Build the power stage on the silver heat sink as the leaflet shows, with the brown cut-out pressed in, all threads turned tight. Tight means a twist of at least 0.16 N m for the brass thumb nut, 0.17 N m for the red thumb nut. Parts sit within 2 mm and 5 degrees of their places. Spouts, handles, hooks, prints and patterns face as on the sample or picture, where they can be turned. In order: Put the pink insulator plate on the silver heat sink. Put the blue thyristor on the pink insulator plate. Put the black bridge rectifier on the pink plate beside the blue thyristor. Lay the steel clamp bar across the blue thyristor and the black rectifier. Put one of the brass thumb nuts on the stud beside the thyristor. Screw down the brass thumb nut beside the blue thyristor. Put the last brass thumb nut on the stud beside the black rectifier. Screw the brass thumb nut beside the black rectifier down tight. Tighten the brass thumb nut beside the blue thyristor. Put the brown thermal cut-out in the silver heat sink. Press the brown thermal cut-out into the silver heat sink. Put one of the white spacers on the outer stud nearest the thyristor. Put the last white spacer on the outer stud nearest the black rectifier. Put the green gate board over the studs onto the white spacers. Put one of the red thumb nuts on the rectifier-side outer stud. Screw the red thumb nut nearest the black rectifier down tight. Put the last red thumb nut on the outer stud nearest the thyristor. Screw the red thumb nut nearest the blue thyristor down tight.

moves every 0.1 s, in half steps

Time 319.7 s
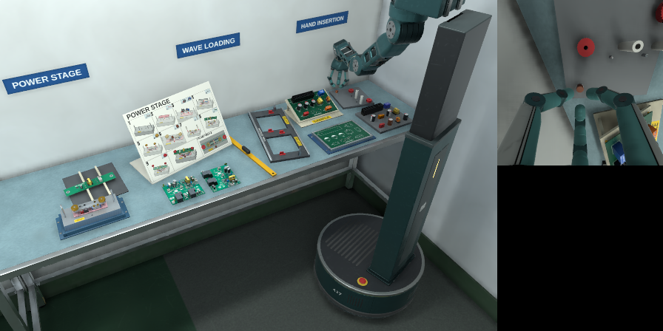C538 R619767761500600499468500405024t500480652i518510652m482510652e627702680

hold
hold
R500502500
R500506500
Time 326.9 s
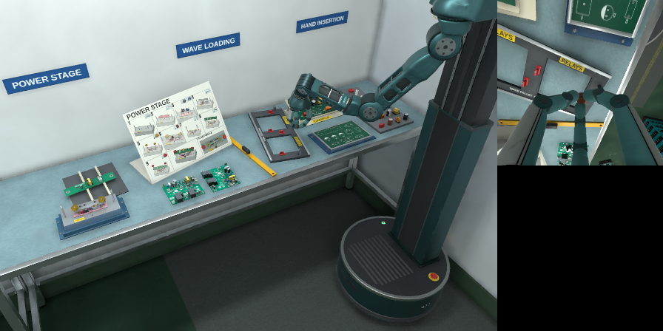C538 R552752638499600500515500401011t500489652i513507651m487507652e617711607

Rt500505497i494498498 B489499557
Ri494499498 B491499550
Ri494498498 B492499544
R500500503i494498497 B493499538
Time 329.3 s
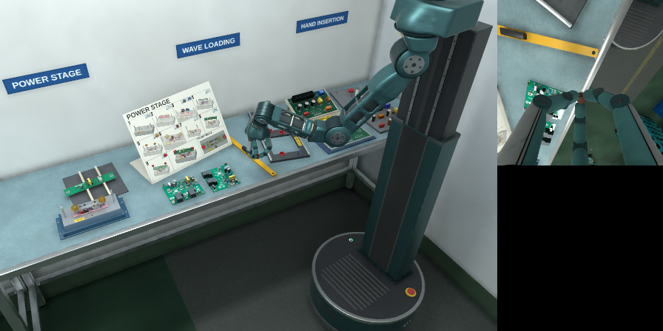C538 R505752586499600500531500405011t500488652i513507651m487507652e577711566

Ri494499498 B567500493
Ri494499498 B570500492
Ri494498497 B571500491
Ri494498497 B573500490
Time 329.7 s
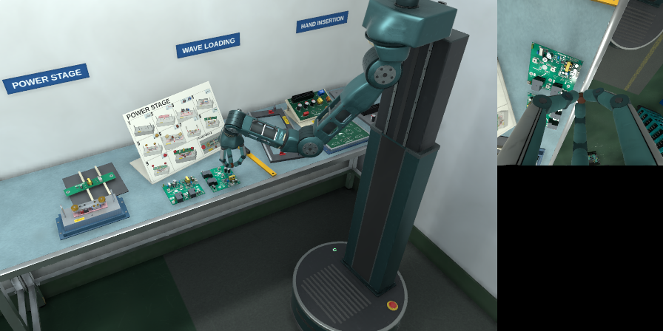C538 R479752573499600500529500404011t500488652i513507651m488507652e552711551

Ri494498497 B574500490
Ri494499498 B574500490
Ri494499498 B575499490
Ri494499498 B575499489
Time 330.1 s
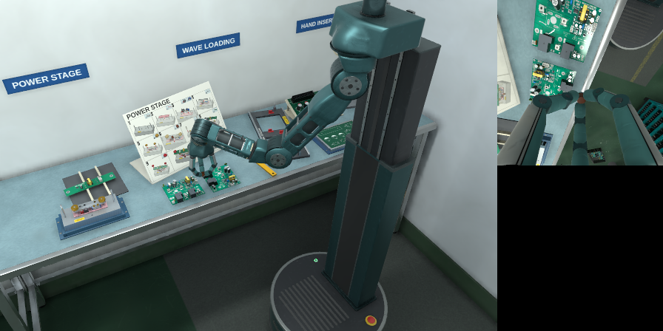C538 R456752562499600500526500404011t500488652i513507652m488507652e524711536

Ri494499497 B575499491
Ri494499497 B574500492
Ri494499497 B573500492
Ri494499498m507496496 B572499490
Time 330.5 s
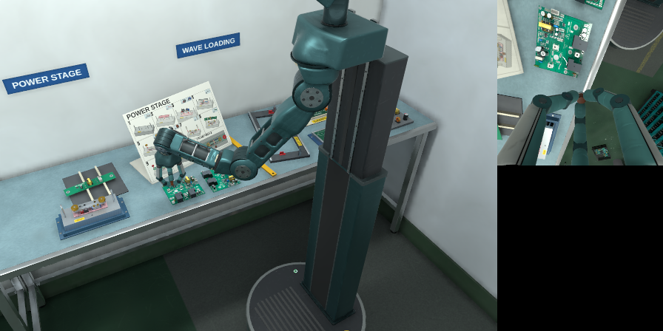C538 R425752548499600500524500403011t500488652i513507651m488507652e496711522

Ri494499498 B570499489
Ri494499498 B569499492
Rt500503499i495499498m506497497 B566500493
Rt500502499i496500499m505498498 B563500493
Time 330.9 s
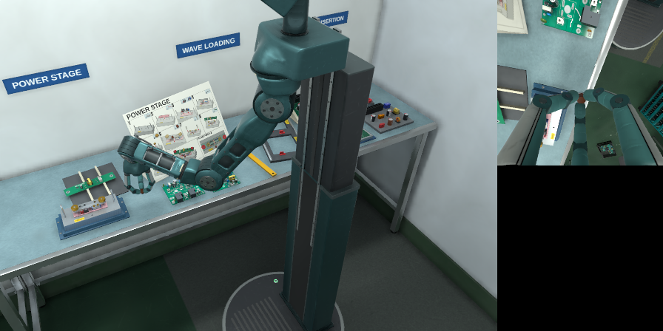C538 R400752537499600500521500402011t500488652i513508652m488507652e470711510

Ri496500499 B560500492
Ri496499499 B557500492
Ri495499498 B553500493
Ri495499498 B549500493
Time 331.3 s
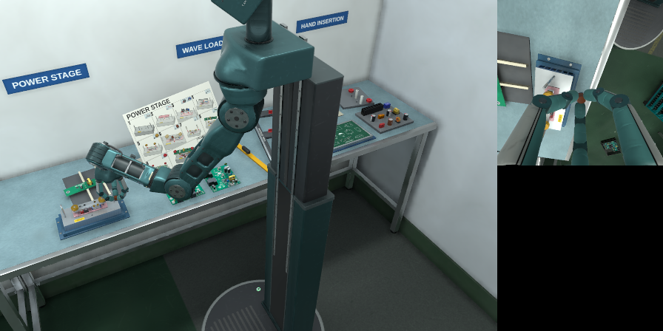C538 R379752529499600500519500402011t500488652i513508652m487507652e448711500

Ri496499498 B545500493
Ri496499498 B541500494
Ri496499498 B536500495
Ri496499498 B531500496
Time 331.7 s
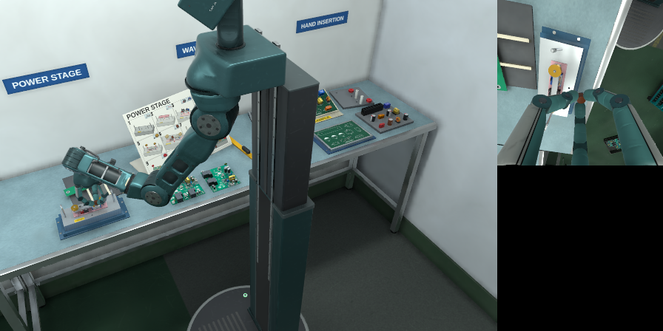C538 R365752525499600500518500402011t500488652i513508652m487507652e431711493

Ri496499499 B527500497
Ri496499499 B522500497
Ri496499498 B517500497
Ri496499498 B511500498
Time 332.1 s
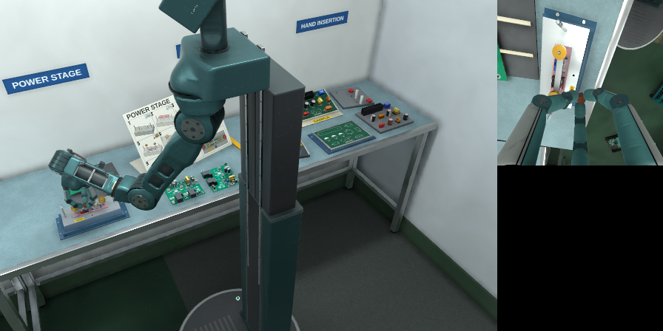C538 R356752521499600500517500401011t500488652i513508652m487507652e423711490

Ri496499498 B506500499
Ri496499498
Ri496499498
Ri496499499
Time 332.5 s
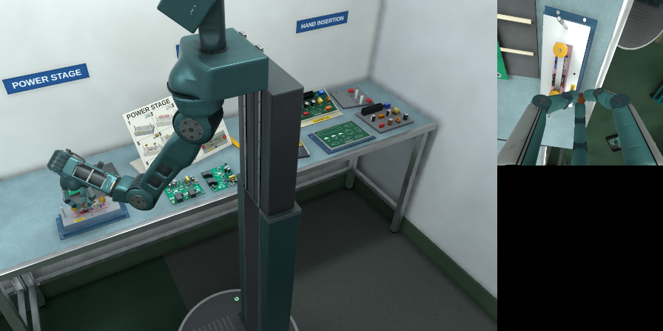C538 R356752521499600500516500401011t500488652i513508652m487507652e421711489

Ri496499499
Ri496499498
Ri496499498
Ri496499498
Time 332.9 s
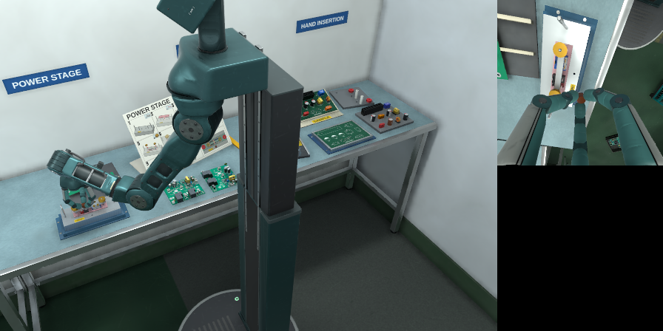C538 R356752521499600500517500401011t500488652i513508652m487507652e421711489

Ri496499498
Ri496499498
Ri496499499
R500502500500502500500i496499499
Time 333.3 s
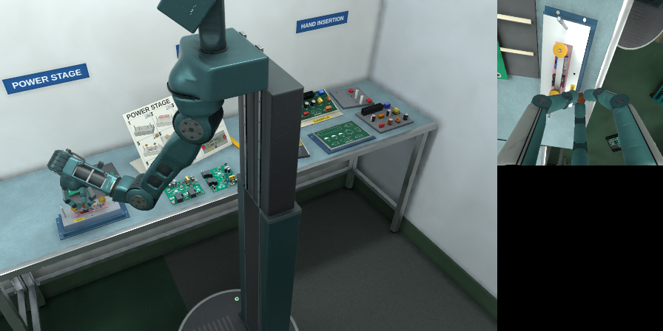C538 R356752521499600500516500401012t500488652i513508652m487507652e421711489

R500506503500508500500i496499499
R500512506500518500500i496499498
R502520510500532500500i496499498
R504528514500544500500i496499498
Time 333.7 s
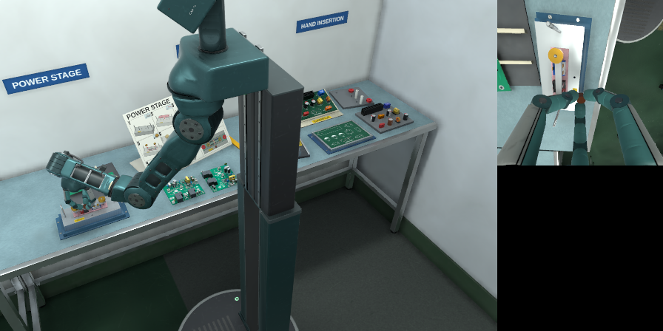C538 R356755523499600500499500400011t500488652i513508652m487507652e420710490

R504536517498554499500i496499498
R501536517498556499500i496499498
R503532515501550498500i496499498
R504526511501540498500i495499498
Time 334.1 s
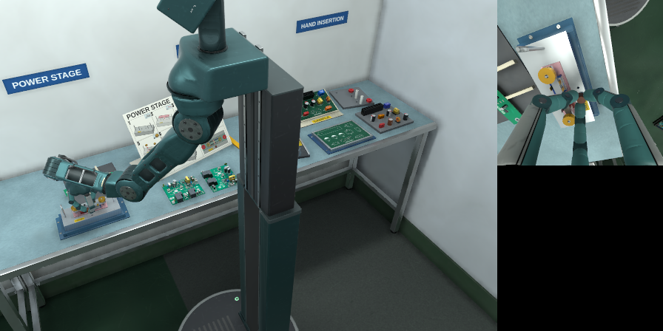C538 R357763526500600500461500408011t500488652i513508651m487507652e414705492

R503516508500526500500i495499498
R502508504500514500500i495499499
R502504501500506500500i496499499
R500500500i495499498
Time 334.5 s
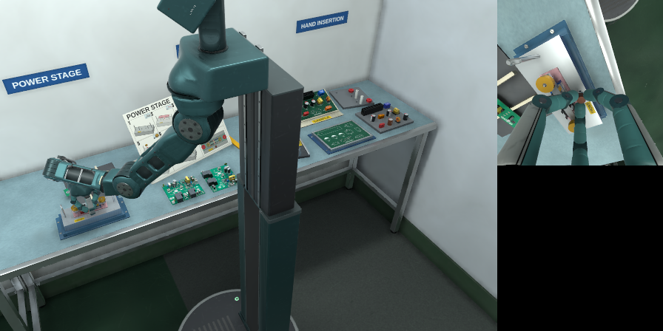C538 R357764527500600500452500412011t500488652i513508652m487507652e412703494

Ri495499498
Ri495499498
Ri496499498
Ri496499498
Ri496499498
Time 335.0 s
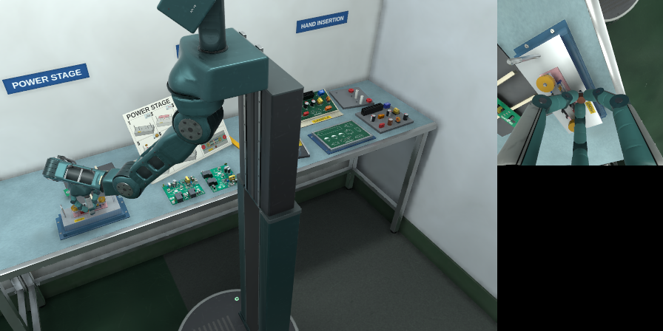C538 R357764527500600500452500412011t500488652i513508652m487507652e412703494

Ri495499498
R500502500i495499498
R500508500i496499498
R500510500499500502500i496499498
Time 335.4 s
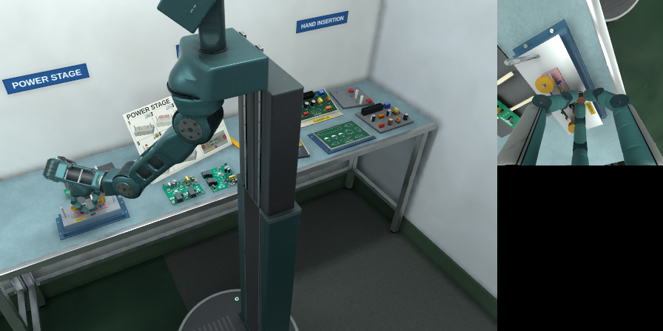C538 R357765527500600500452500412011t500488652i513508652m487507652e412703494

R500510500i496499498
R502510501i496499498m505497497
R502508501i496499498
R500506500i496499498
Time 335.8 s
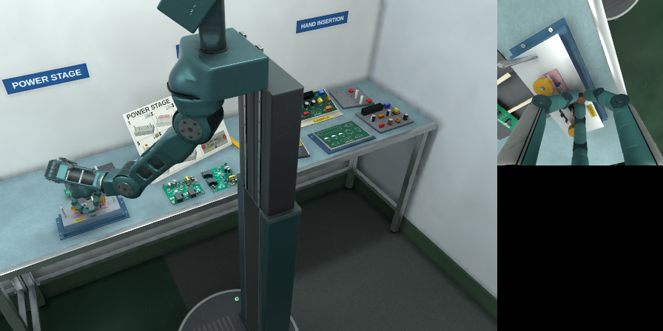C538 R357767527499600499452499412011t500488652i513508651m488507652e412703494

Ri496499499
hold
hold
hold
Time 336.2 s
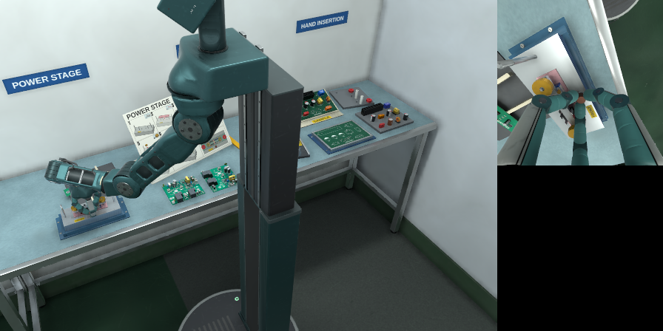C538 R357767527500600499452499412011t500488652i513508652m488507652e412703494

hold
R498500499
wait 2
R498500499
R498502499
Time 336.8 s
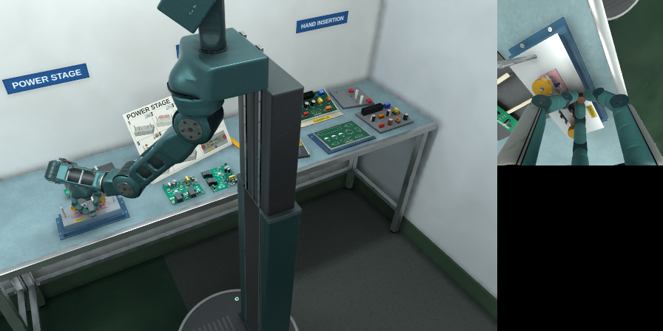C538 R357767527500600499452499412011t500488652i513508652m488507652e412703494

hold
Rt500504499i495498498
Ri494498497
Rt500505498i494497497m506497497
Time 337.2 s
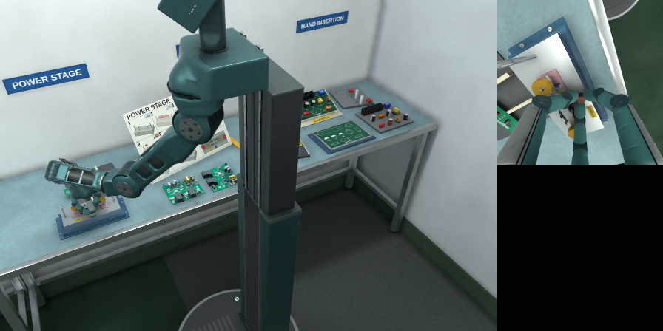C538 R357768527499600499452499412011t500488652i513508652m488507652e412703494

Ri494497497
Rt500503498i495498498m505497498
Rt500501499i498499499m502499499
Rt500499500i501500500m499500500
Rt500499500i501501500m499501500
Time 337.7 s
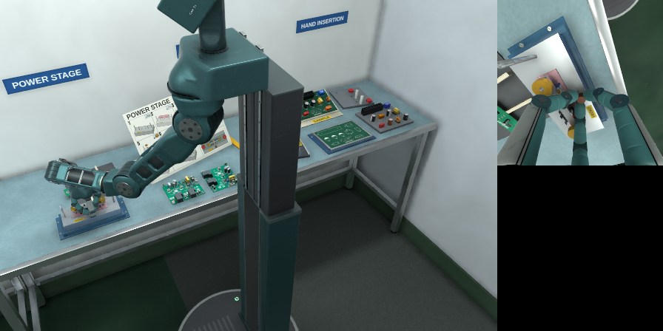C538 R357768527499600499453499412012t500487652i514508652m487507652e412703494

Rt500498500i502501500m498501500
hold
Rm498501500
R500494500i499500500
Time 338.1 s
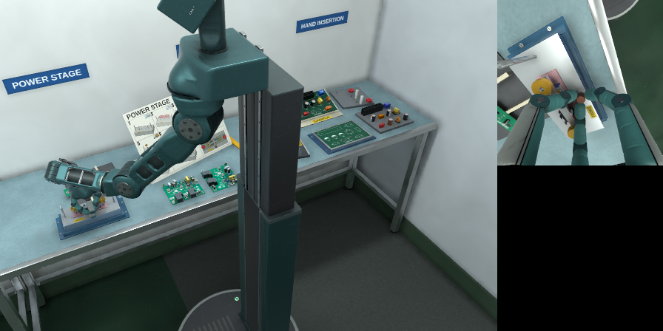C538 R357768527499600499453499412015t500485652i515509652m487508651e412703494

R500486500i498499500m498501500
R498484499501500498500t500498500i499499500m499501500
R500484497m500500501
Rt500498500i501500500
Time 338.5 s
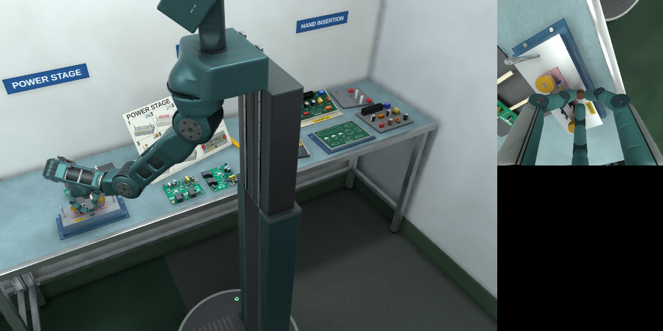C538 R357765527500600500452500412017t500484652i514508652m485509652e412703494

R501496498
hold
hold
Rt500502500i499499500m502499500
Rt500505500i497498500m504497500
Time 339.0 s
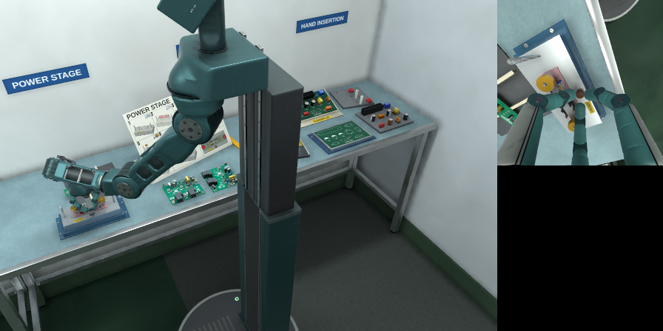C538 R357764527500600500453500412016t500484652i514508652m486508653e412703494

hold
Rt500505500i497498500m505497500
Rt500505500i497498500m505497500
Rt500505500i497498500m505497500
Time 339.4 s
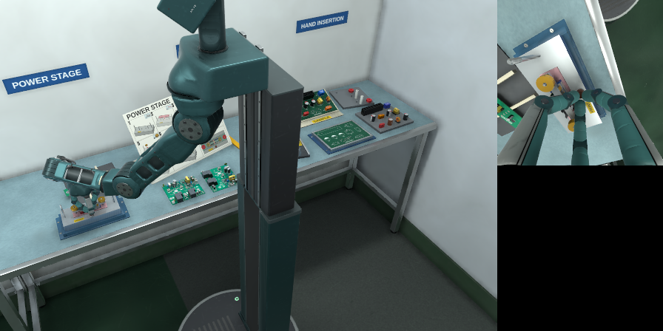C538 R357764527500600500453500412004t500491652i510506652m492505653e412703494

Rt500505500i496498500m505497499
Rt500504500i496498500
Ri496498500m504498499
Ri495497500
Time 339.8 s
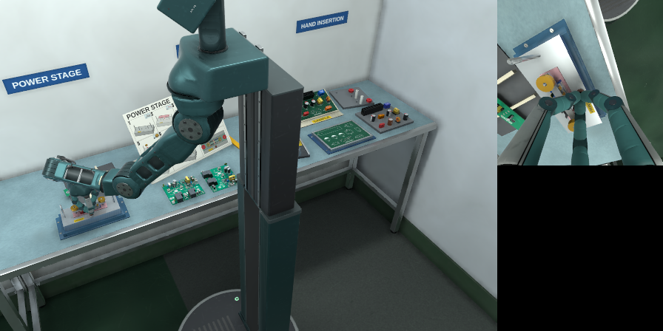C538 R357764527500600500453500412000t500493654i508505653m493504654e412703494

Rt500505498i496497498m506496497
R500502500t500507497i495497496m507496496
R500504500i495497496m507496496
Rm507496496
